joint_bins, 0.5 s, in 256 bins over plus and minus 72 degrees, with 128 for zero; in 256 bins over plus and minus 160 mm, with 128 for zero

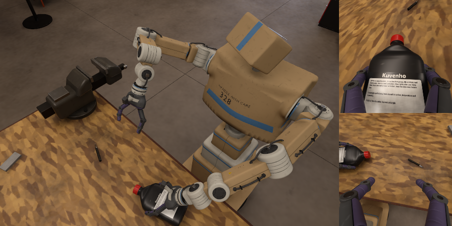R joints 121 41 -91 101 -83 -2 -127, 518 -270 190, 54 8 -84, 14 -99 0, 94, tips 0 -56 146, 0 55 147. L joints 100 -1 -136 45 -4 31 -165, 625 -9 33, 32 -63 -71, -92 -38 -9, 111, tips 0 66 147, 0 -62 147. Torso joints 426. Camera 817 264 962, -46 -45 -77, -70 72 0

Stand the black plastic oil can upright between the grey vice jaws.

128 128 128 128 128 128 128 191 128 128 128 128 128 128 133 130 129 134 126 127 131 195 128 128 128 128 128 128 128
